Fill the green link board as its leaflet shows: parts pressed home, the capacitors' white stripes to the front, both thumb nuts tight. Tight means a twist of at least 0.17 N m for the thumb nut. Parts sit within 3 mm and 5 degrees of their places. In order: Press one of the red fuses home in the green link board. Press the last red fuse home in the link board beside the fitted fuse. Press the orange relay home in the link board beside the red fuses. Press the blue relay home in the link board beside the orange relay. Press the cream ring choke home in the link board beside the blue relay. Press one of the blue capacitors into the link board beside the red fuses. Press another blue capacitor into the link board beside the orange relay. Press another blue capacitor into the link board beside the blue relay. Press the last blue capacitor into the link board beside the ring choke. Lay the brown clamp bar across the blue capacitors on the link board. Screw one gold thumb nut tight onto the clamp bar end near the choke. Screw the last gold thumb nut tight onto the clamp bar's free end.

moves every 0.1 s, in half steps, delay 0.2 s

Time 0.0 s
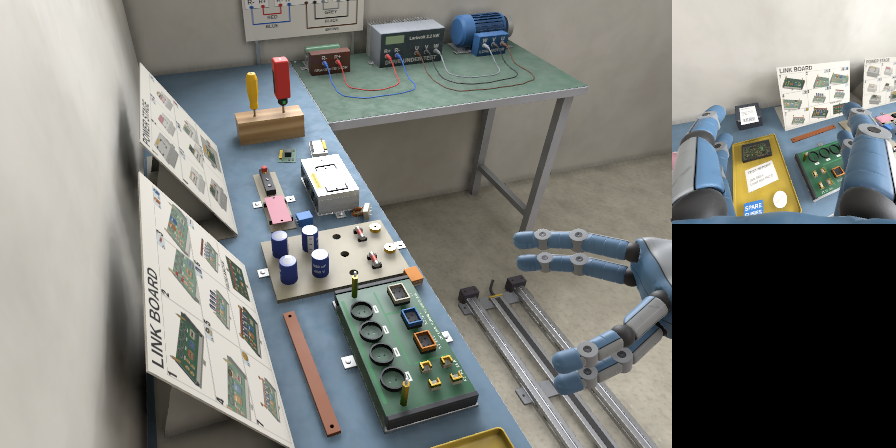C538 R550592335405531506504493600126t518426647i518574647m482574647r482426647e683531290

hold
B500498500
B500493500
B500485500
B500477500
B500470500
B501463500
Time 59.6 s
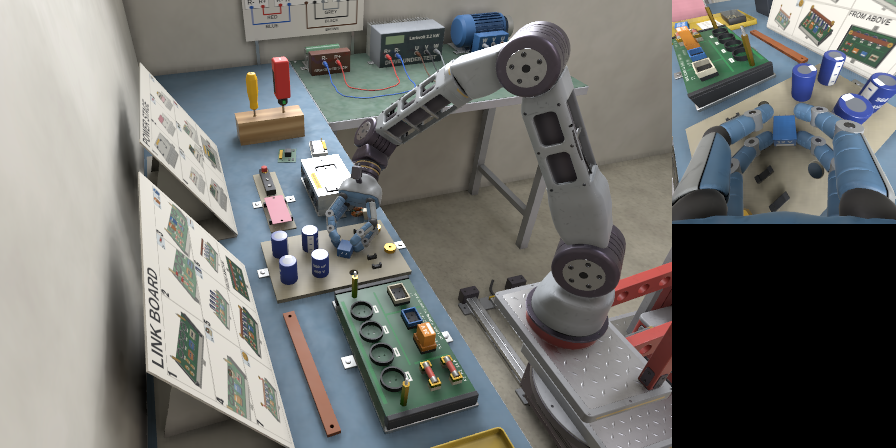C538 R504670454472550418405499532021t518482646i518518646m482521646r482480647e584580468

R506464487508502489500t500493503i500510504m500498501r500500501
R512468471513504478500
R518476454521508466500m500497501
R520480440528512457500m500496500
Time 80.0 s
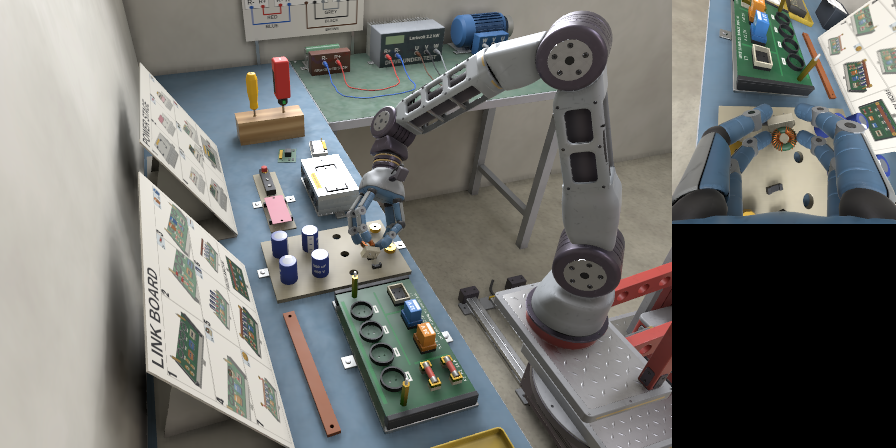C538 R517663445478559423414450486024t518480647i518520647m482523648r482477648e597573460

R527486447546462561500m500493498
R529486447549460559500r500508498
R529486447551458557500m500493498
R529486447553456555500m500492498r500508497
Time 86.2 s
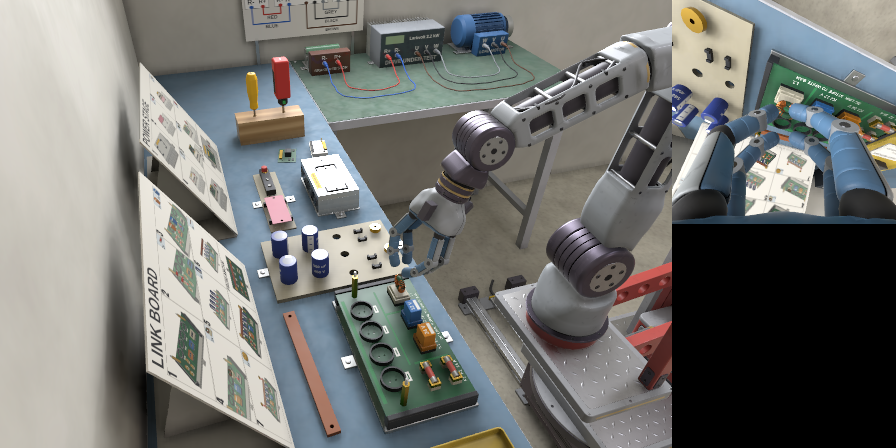C538 R530653416462592490569521431004t518490645i518510644m482509645r482490644e640568447

R490500501553444481500
R490500501552442477500
R490500501550442474500i500502501
R490502501548444472500
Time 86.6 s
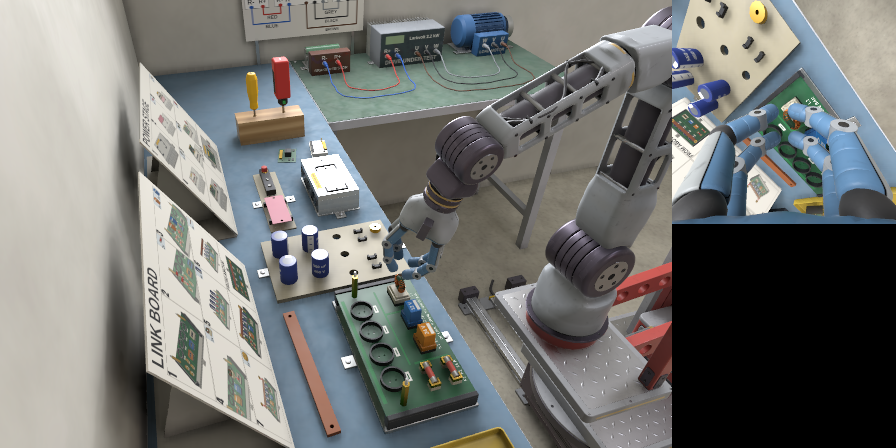C538 R528653417473596512592529474012t518486647i518514646m482513646r482487646e628568444

R490502501544446470500
R492504501538452469500
R494516499527464475500
R496530499518476482500
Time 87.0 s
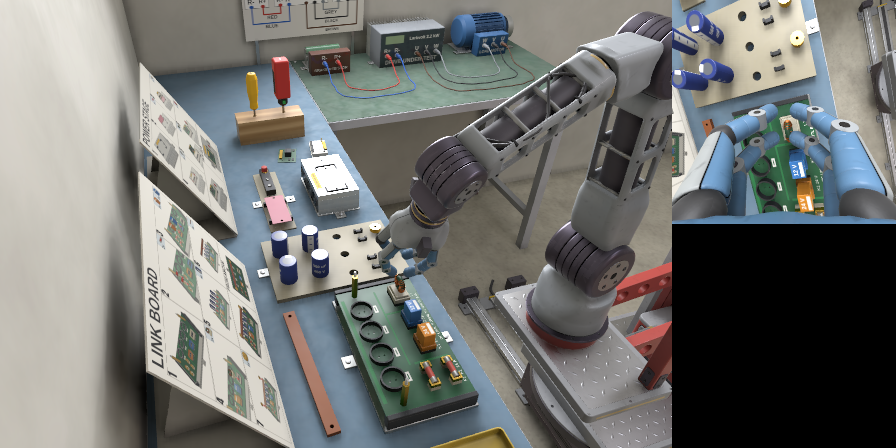C538 R527653418483593532598514513013t518486647i518515647m482514646r482486646e619568439

R498540502509488491500
R500544502
R500542502500500500500
R499538504
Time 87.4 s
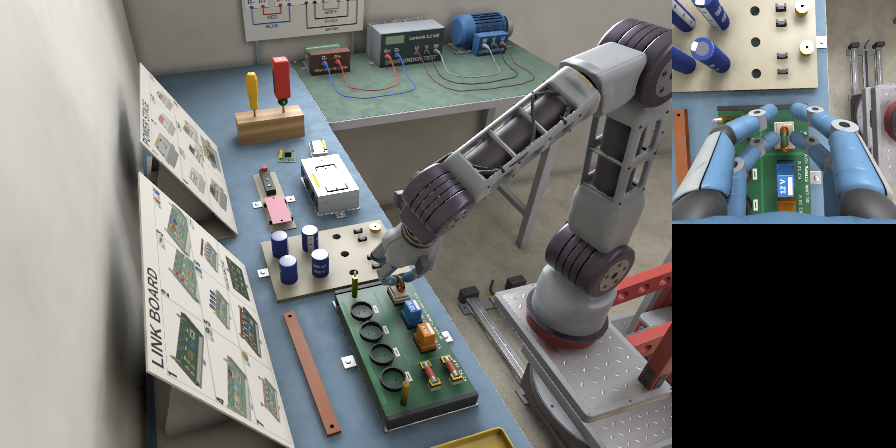C538 R526659418487591540596501529013t518486647i518515647m482514646r482486646e611569435

R499536504r500499501
R501542506
R503542506r500497504
Rr500497505
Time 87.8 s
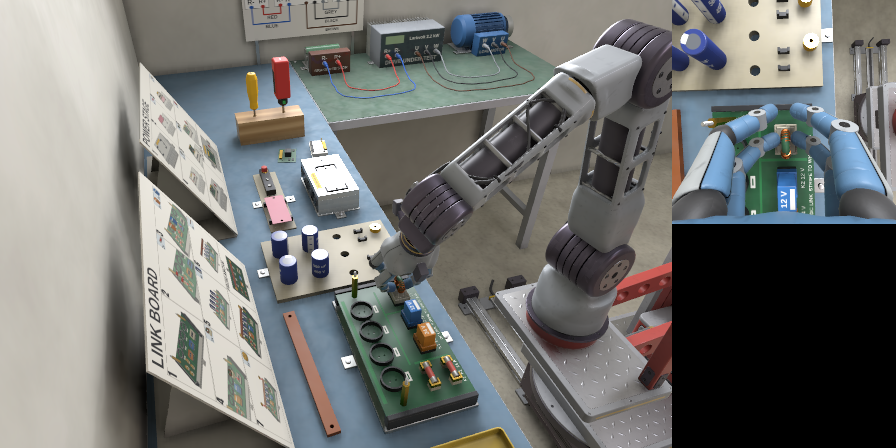C538 R525663418486591539596502529013t518486647i518515647m482516646r482488643e610569434

Rm500498502r500497506
Rr500496507
Rm500498503
R501530504t500495500i500504500m500503503r500490508
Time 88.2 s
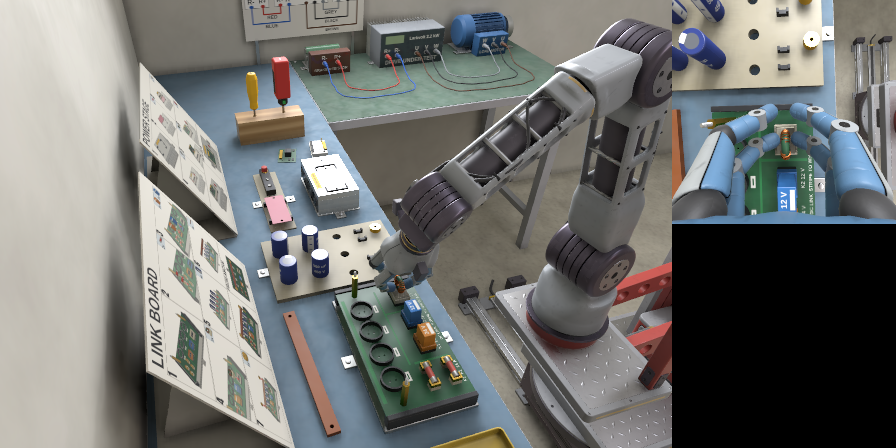C538 R525663419486592538596503529013t518486647i518515647m482516645r482487643e610569434

R501510504t500492500i500508500m500508503r500484508
R499478506504502499500t500491500i500509500m500511502r500480507
R493438507501508504500i500506500m500510501r500477506
R479418507494522513500m500503499r500493499
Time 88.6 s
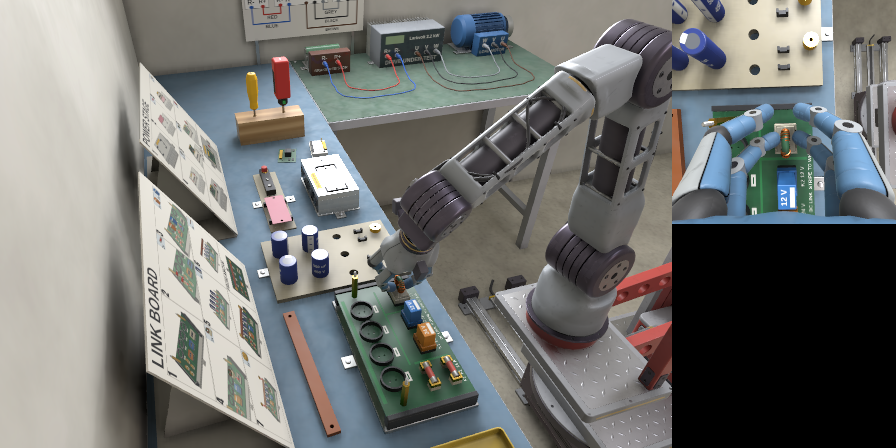C538 R526662418487592538596502529024t518480647i518520647m482520648r482485647e610569434

R462432511485540522500r500504496
R449462517478556529500r500507497
R439486520473566535500m500499499r500504498
R437502520469570536500r500502499
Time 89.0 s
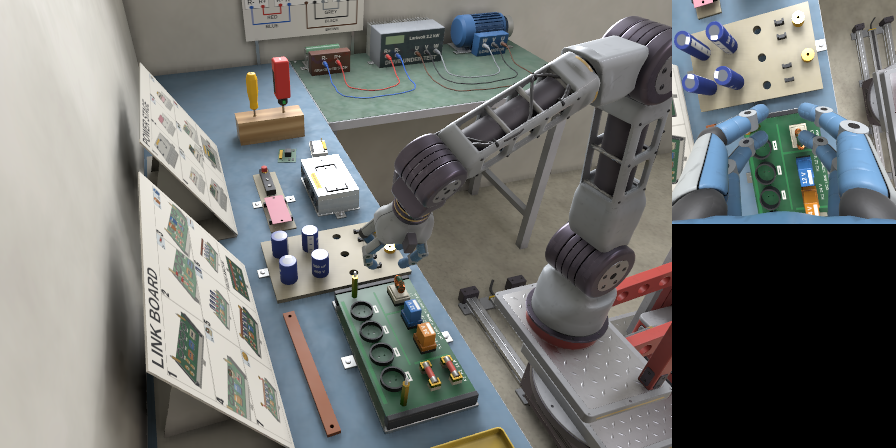C538 R520649421484593535599513509032t518476647i518524647m482525647r482473648e613569436

R435508520465570534500
R437510520464570531500
R435510520462572529500
R435508522460572527500
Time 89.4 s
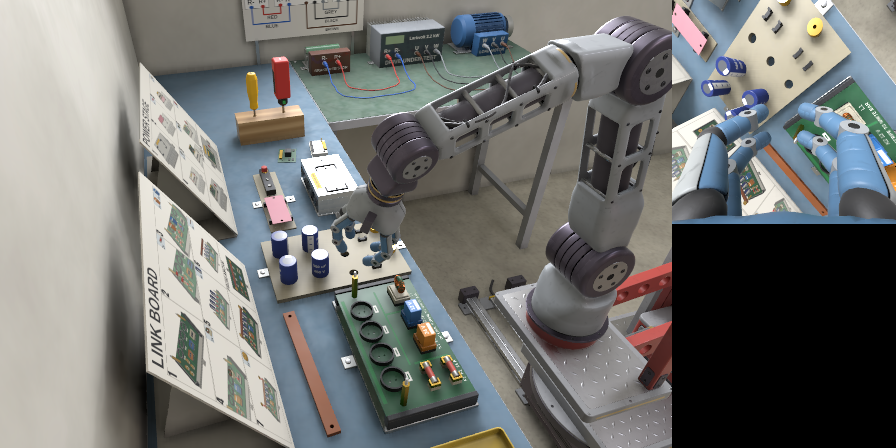C538 R507649424477595523585531457032t518476647i518524647m482524647r482476647e610569437

R435508522458572525500
R435508522459572521500
R437508520457572519500
R439510518458566515500
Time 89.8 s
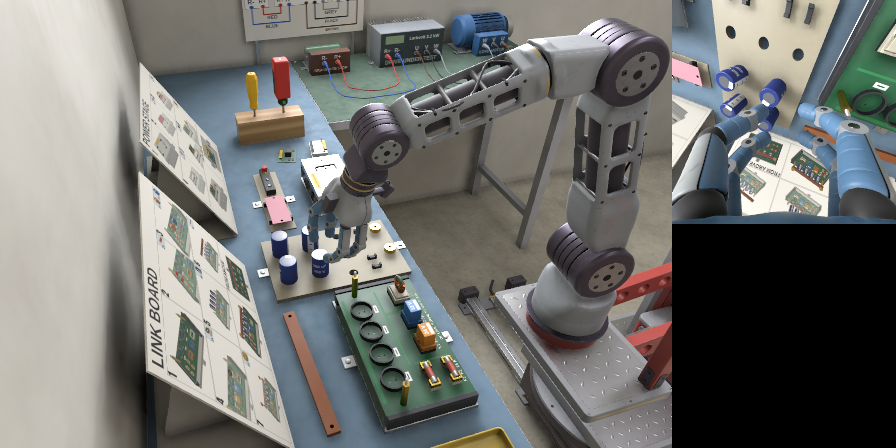C538 R494650428468594510546525415032t518476647i518524647m482524647r482476647e604570439

R447506517460558513500
R460516513468544510500
R475524509481528506500
R488528502492512503500
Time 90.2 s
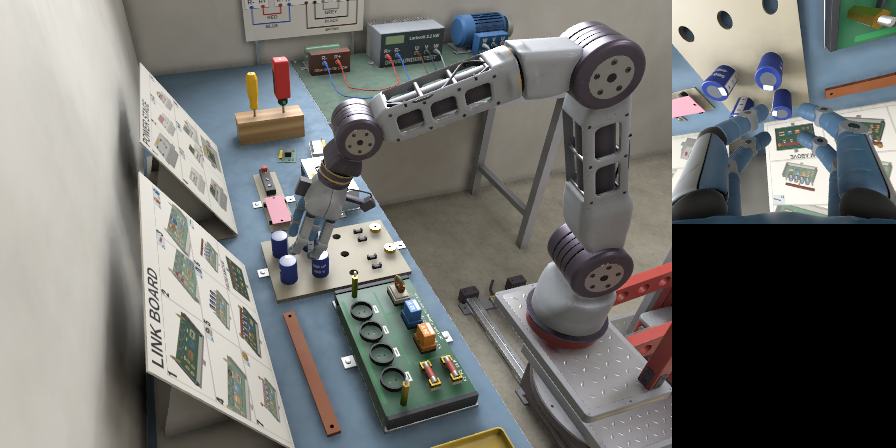C538 R481652432460592498499498400032t518476647i518524647m482524647r482476647e596572441

R496516501
hold
R500500500500500500500
hold
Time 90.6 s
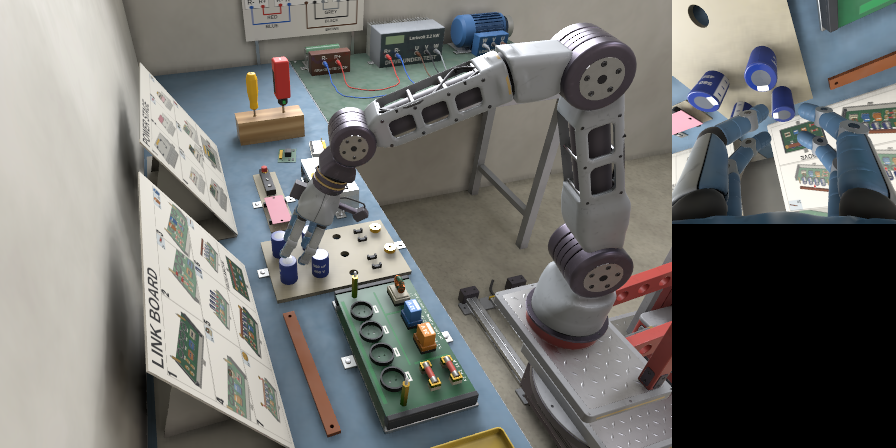C538 R479656432459591497494494400032t518476647i518524647m482524647r482476647e595573441

hold
R498502500501500494500
R494504499502500486500
R488510498503498474500
R482514498502498466500
R478516499503498462500
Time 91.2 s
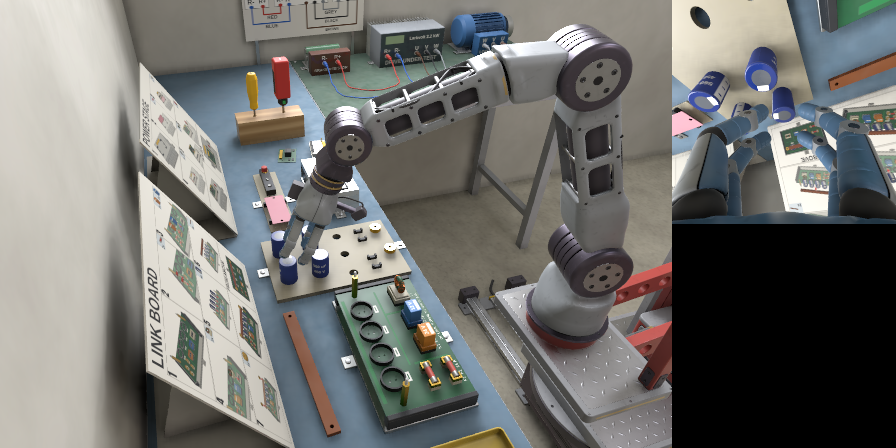C538 R479657432465594497493495400032t518476647i518524647m482524647r482476647e589575440

R480516499503498460500
R484520500504496466500
R488526498503498474500
R494530499
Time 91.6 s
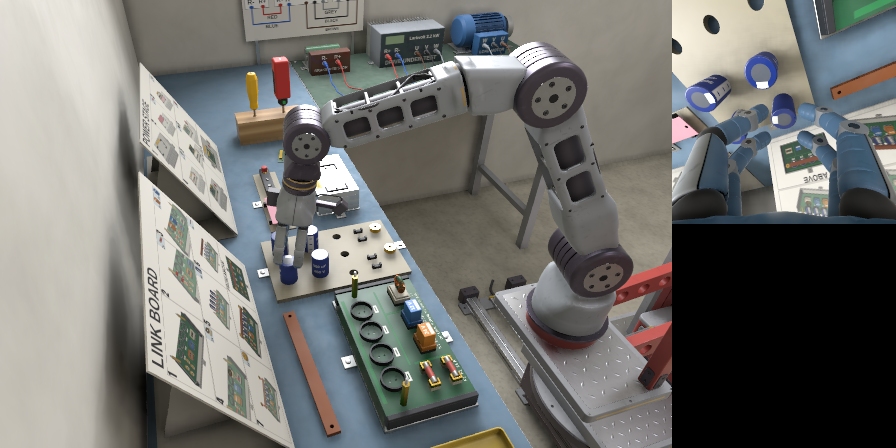C538 R475660432491600499494499400032t518476647i518524647m482524647r482476647e572583439

R496534499499500494500
R500522500
R500510500500500500500
hold
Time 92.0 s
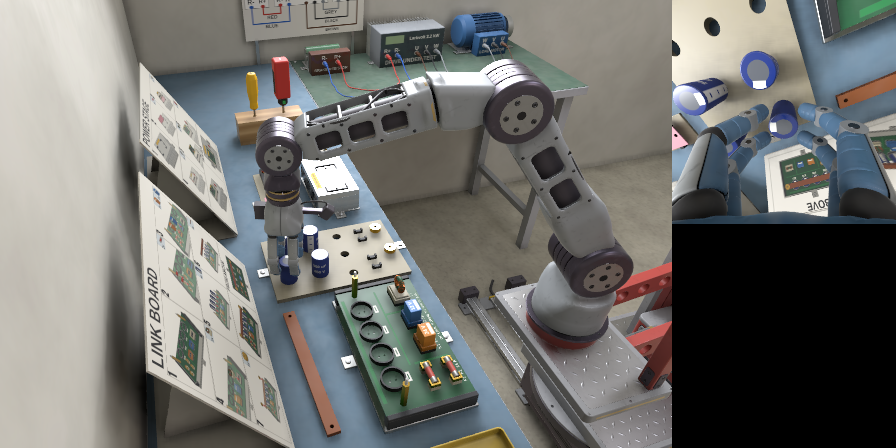C538 R474665432499600500495500400032t518476647i518524647m482524647r482476647e567587439

R500500500
hold
Rt500504500i500496500m500496500r500504500
Rt500506500i500494500m500495500r500505500
Rt500506500m500495500r500505500
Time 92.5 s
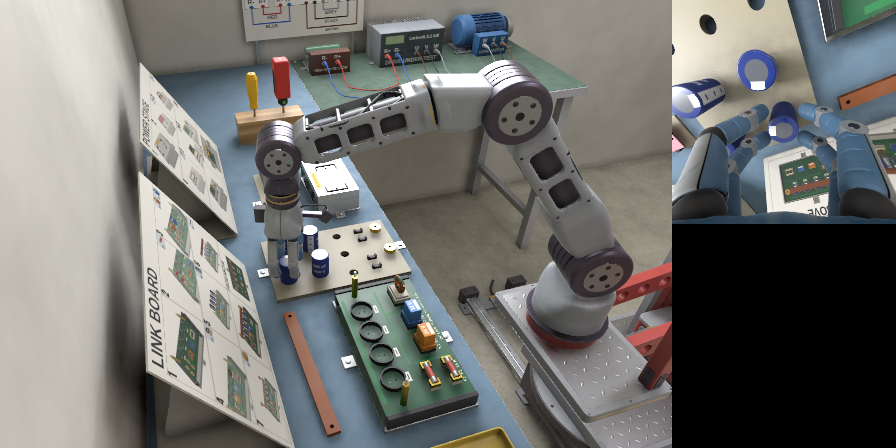C538 R474666432499600500495500400032t518476647i518524647m482524647r482476647e567587439

Rt500506500i500494500m500495500r500505500
Rt500505500i500495500m500495500r500505500
Rt500504499i500495499m500495499r500504499
Rt500513495i500481492m500482493r500518493
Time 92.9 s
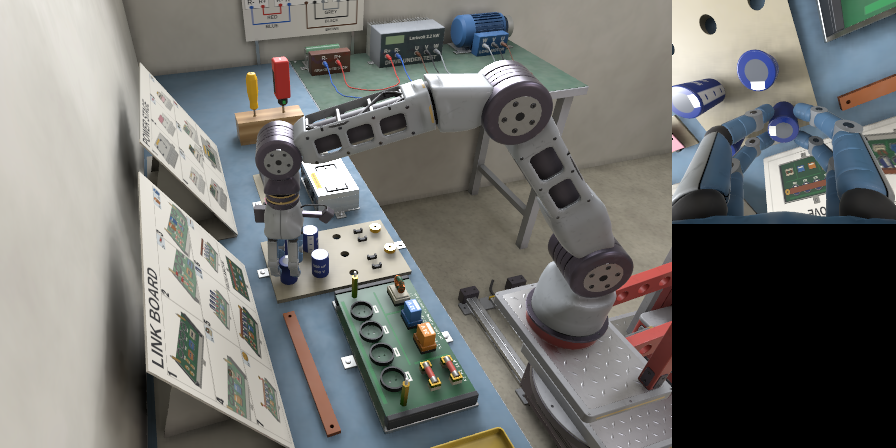C538 R474666432499600500495500400019t518483647i518518647m482518647r482481647e567587439

Rt500520490i500472485m500473486r500527486
R500488500t500516492i500478489m500478489r500522489
R500468500t500512495i500483493m500484493r500517493
R507446491500506500500t499510496i500485494m500486494r500515494
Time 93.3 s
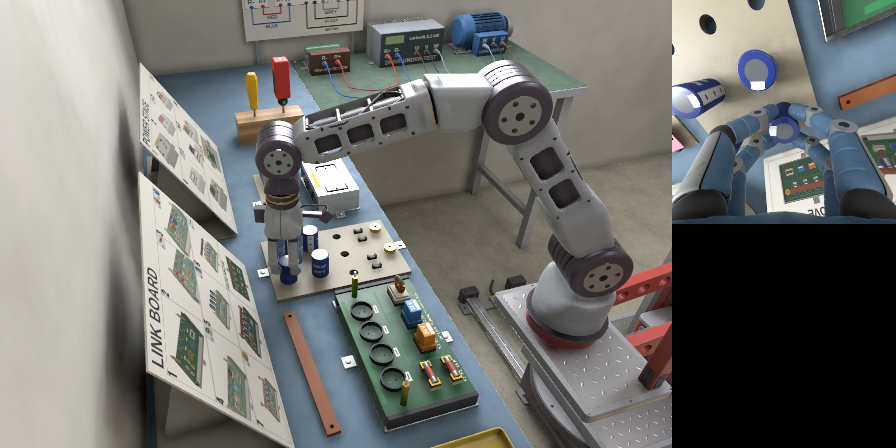C538 R474666432499600500495500400009t519487646i518513646m482513645r482487645e567587439

R518430474500514500500r500514494
R537438448500528500500t499511495i500483492m500485493r500516493
R557462423500544500500t499512495m500484493r500517493
R574490401500556500500t499513494i500481491m500483492r500518492
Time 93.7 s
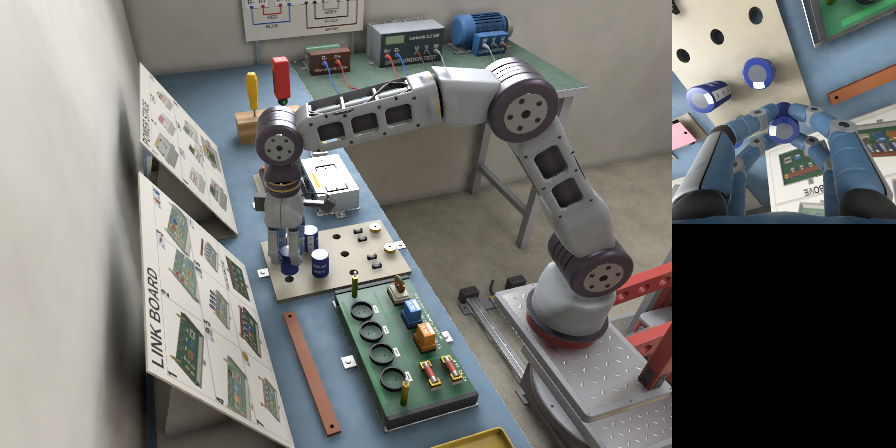C538 R476657430499600500491500400010t519487646i518513646m482513645r482487645e569585438

R581500392500560500500
R581506390500562498500t499512494i500483492m500484493r500517492
R581506392498564498500
R581508392498564500500
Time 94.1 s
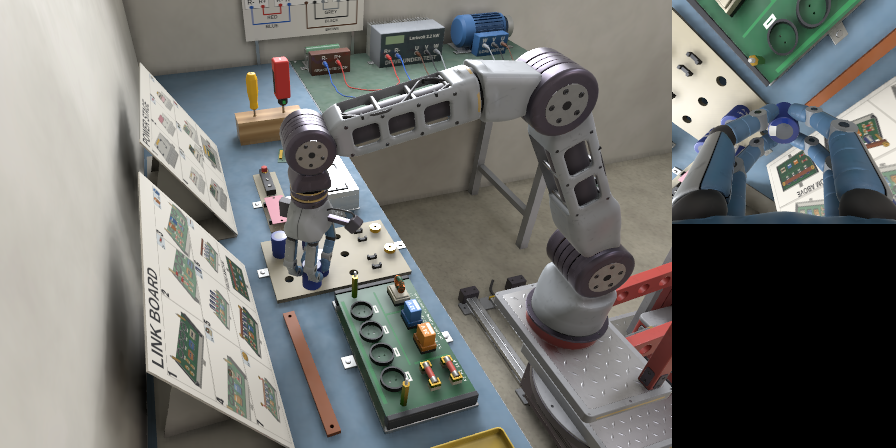C538 R489653412499600500457500410009t519488646i518513646m482513645r482487645e581579432

R583506390500564500500t499513494i500481491m500482492r500519492
R579508391500562500500t499515493i500479489m500480490r500521490
R576506397498558500500i501478489m501479490
R564504414498550500500
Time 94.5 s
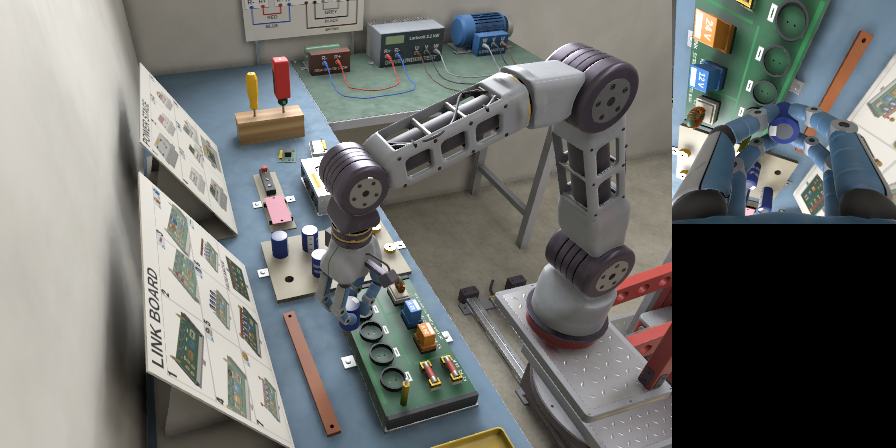C538 R506654389499600500422499437009t519488646i518513646m482513645r482487645e591576427

R549502434498538500500i501479490r501521490
R530504460498524498500i501479490m501480490r501521490
R512502483498512498500t499509496i501486494m501487495r501514495
R503502496i501486494m501487495r501514495
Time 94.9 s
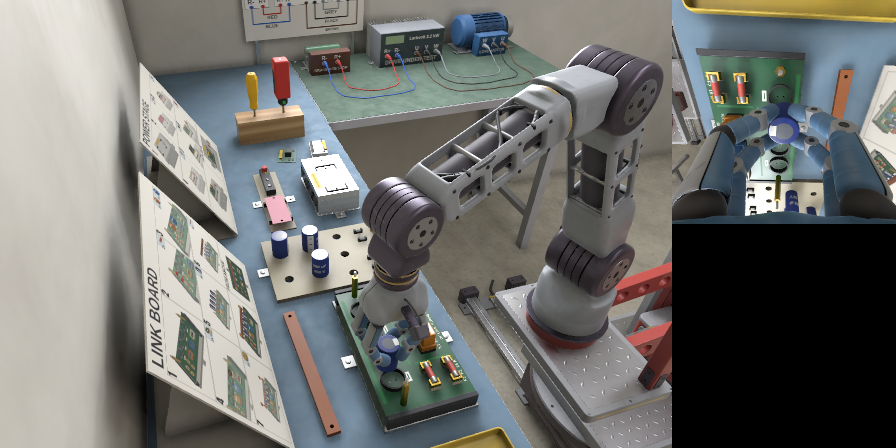C538 R520655370499600500405499469009t519488646i518512645m482513645r482487645e596575422

R500498500500500500500t499511496i501485494m501485494r501515494
Rt499513494i501482492m501483492r501518491
R500500500500498500500t499515493i501479490m501479490r501521490
R500502500500490500500t499514493i501480491m501481491r501520491
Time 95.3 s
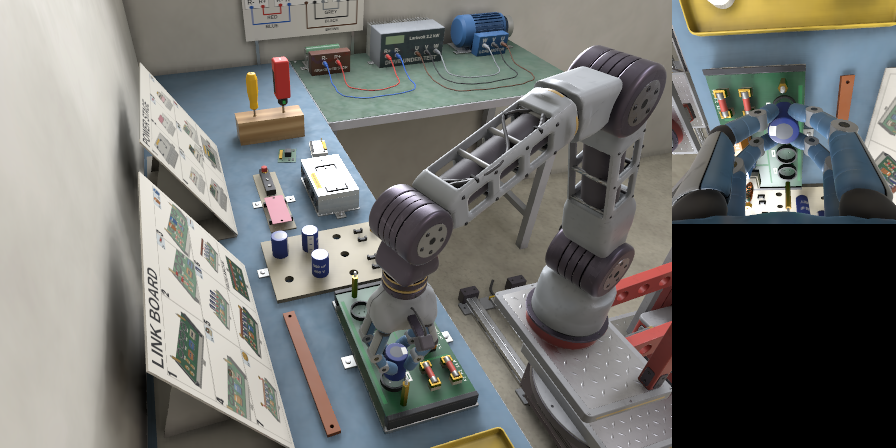C538 R521656369500600499404500472010t519487646i518513646m482513645r482486646e596575422

R498506498502482500500t499513494i501481491m501482492r501518492
R498512498502484500500i501481491m501482492r501518492
R500520498502490500500
R502524500
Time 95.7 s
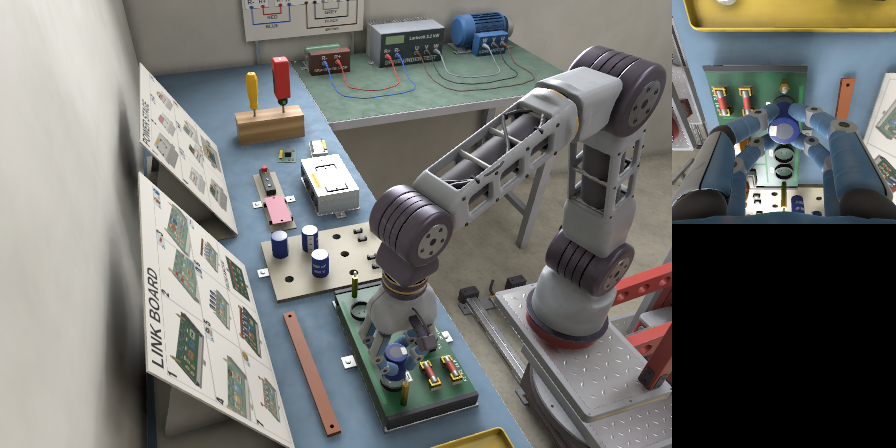C538 R520656369500600500406500465009t519488646i518513646m482513645r482487645e596575421

R500528500
R500528500
R500532500i501481491m501481491r501518491
R500532500t499514493i500479489m500480490r500520490
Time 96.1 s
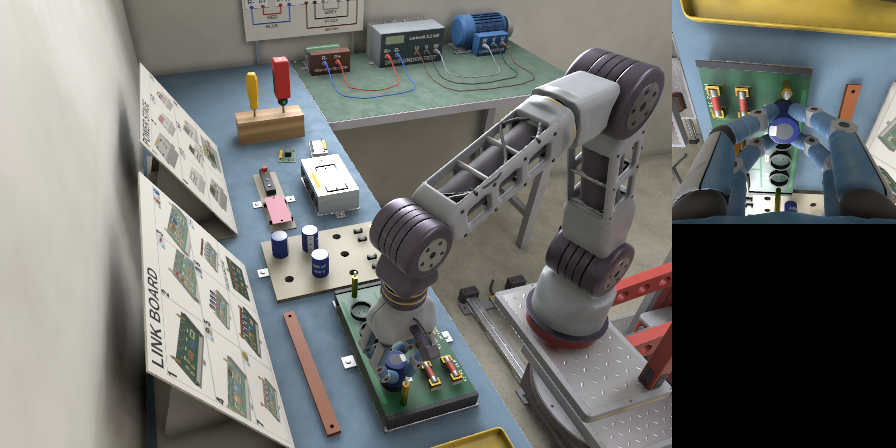C538 R521660369499600501407500462009t519488646i518513645m482513645r482487645e595575421

Rt499516492i500476488m500477489r500523489
Rt499520489i500471484m500472484r500529484
Rt499525486i500465478m500465479r500536479
Rt499526485i500463476m500464477r500537477
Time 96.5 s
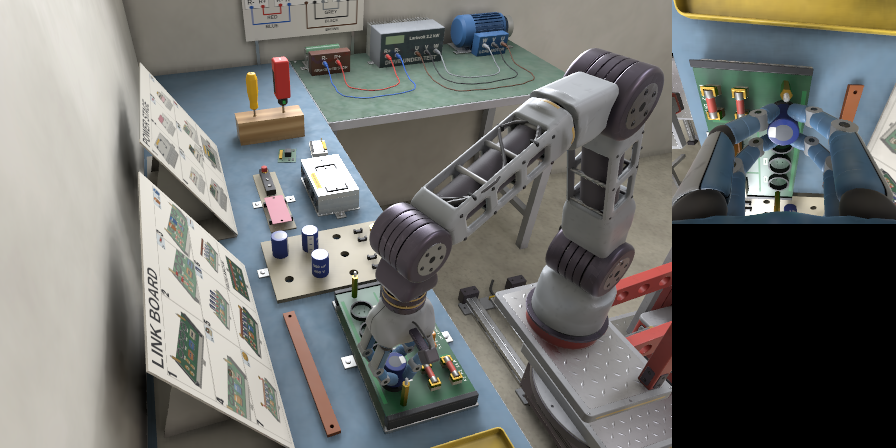C538 R520662369499600501407499462007t519489645i518512644m482512644r482486644e595575420

R502514500t499526484i500462475m500463475r500539475
R500502500t498523486i500464477m500464477r500538477
R500494500t498520488i500466479m500466479r500535479
Rt498518490i500468482m500469482r500533482
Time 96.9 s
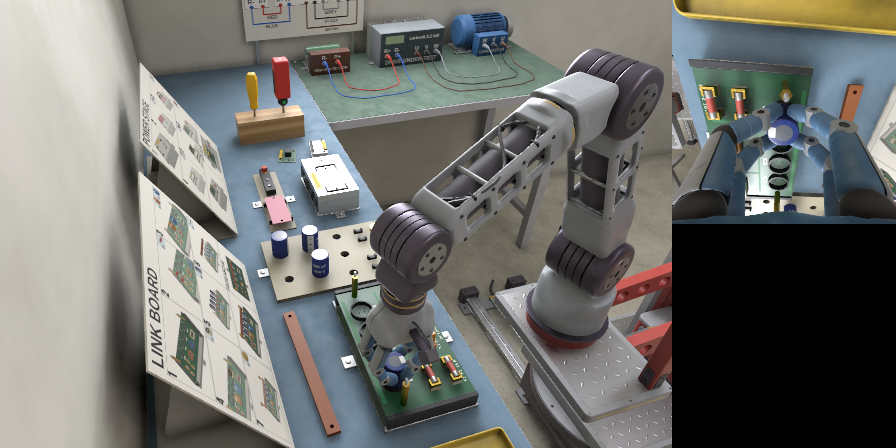C538 R520662369499600501408499462004t521492644i518512644m482512644r482486645e595575420

Rt498517491i500471484m500471484r500531484
Rt498515492i500472485m500473486r500529485
Rt498514493i500475487m500476488r500526487
Rt498512493i500477488m500478488r500524488
Rt499506496i500485492m500485493r500517492
Rt499494500i500500499m500500499r500502499
Rt499486502i500511502m500511502r500491501
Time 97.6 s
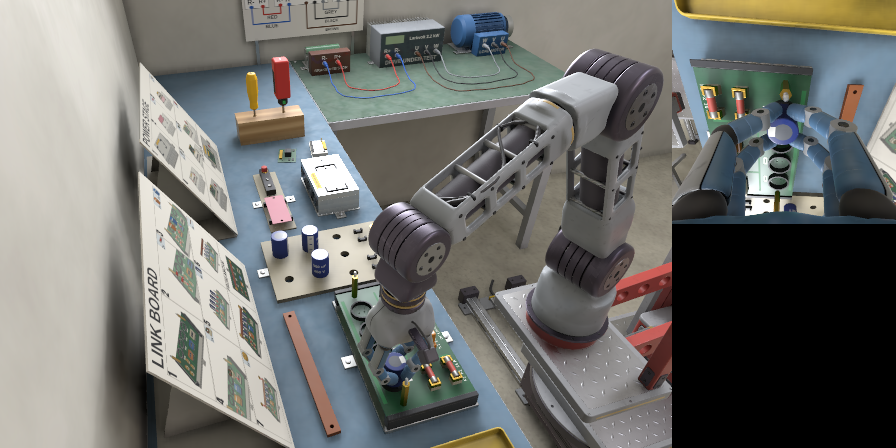C538 R520661369499600501407500462005t521491644i518511645m482512645r482486645e595575420

Rt499486502i500513502m500513502r500490501
Rt498489502i500513502m500512502r500489501
Rt498496501i500506501m500505501r500495501
Rt499500500i500501500m500501500r500499500
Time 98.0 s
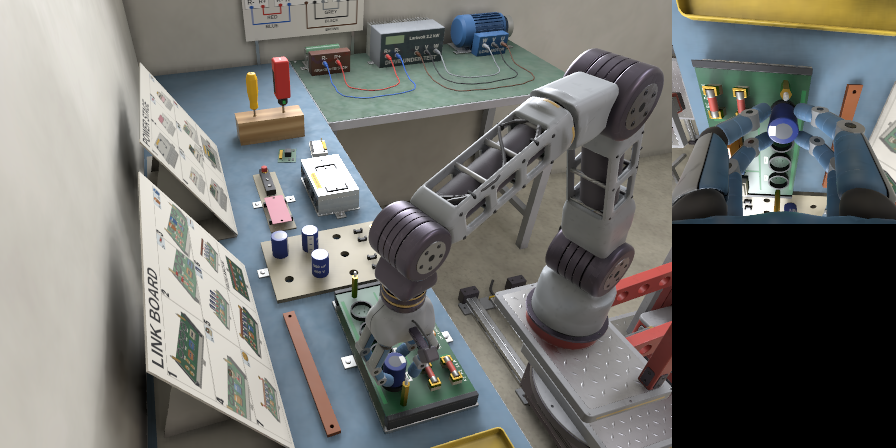C538 R520661369499600501407500462031t519476646i518523647m482523647r482477646e595575420

Rr500501500
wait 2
R500478502500502500500
R497456508500506502500
R487446535499520506500
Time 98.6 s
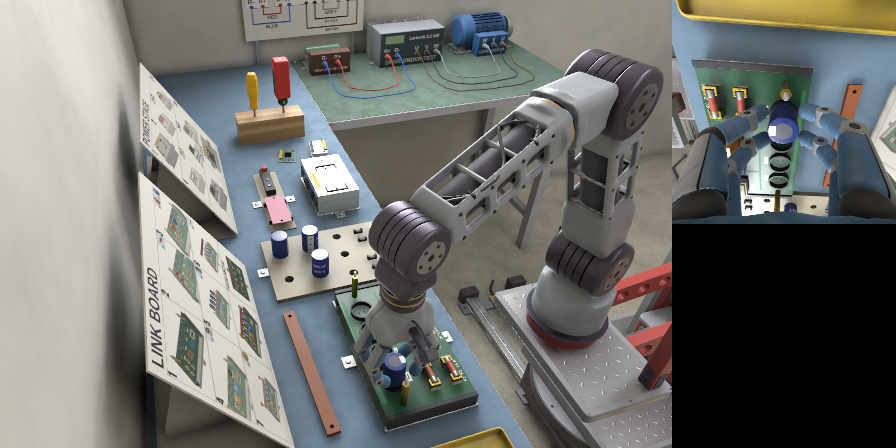C538 R520660369500600501407500463033t518476646i518524647m482525647r482476646e595575421

R477456566501538510500
R465472598498560514500
R458486620496574518500
R454494633493580519500
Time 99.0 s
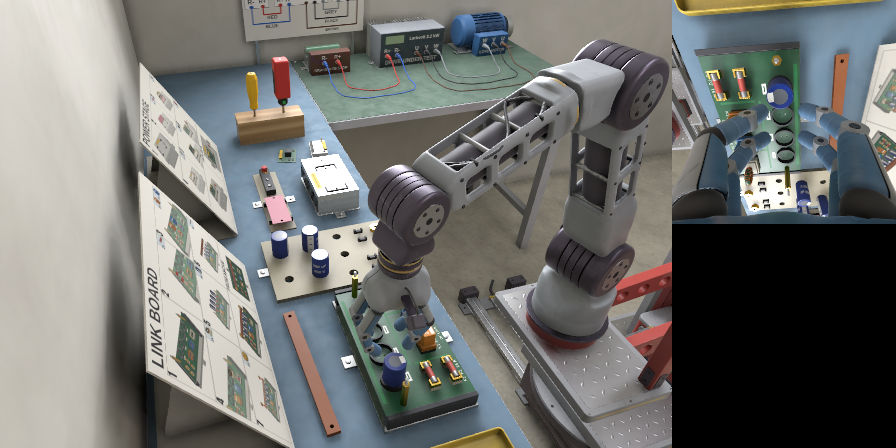C538 R516651381494600501401494486033t518476646i518524647m482525647r482476646e600573427

R454496635491582519500
R452498635489582521500
R452498635487580520500
R452498635485578520500
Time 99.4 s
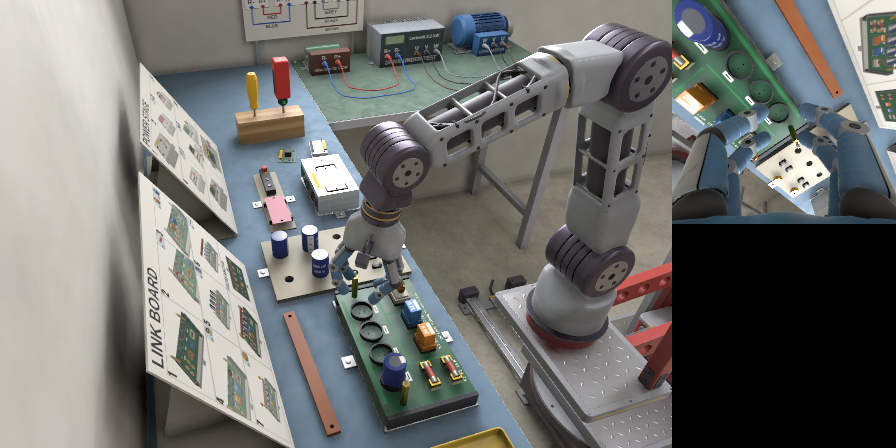C538 R506650408481598501411483543033t518476646i518524647m482525647r482476646e605570436

R452496635481578522500
R452496635479578521500
R452498631477576521500
R458508616480568517500
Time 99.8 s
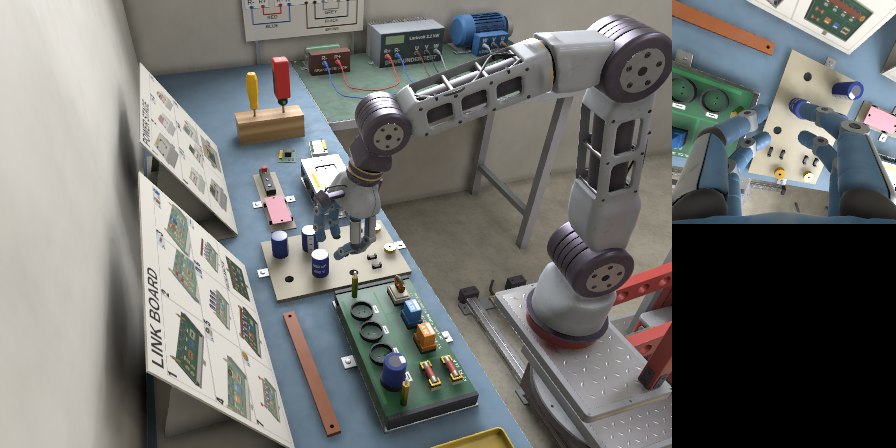C538 R496649435469595502450482584033t518476646i518524647m482525647r482476646e607570442

R465516594482556516500
R478532560489534511500
R490542529495516505500
R497532506
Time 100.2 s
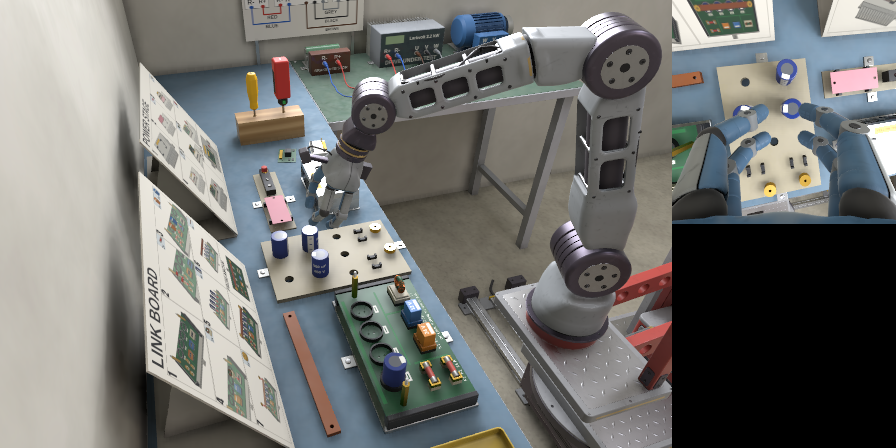C538 R489652455460592503488491599033t518476646i518524647m482525647r482476646e604570445

hold
hold
R500500500
hold
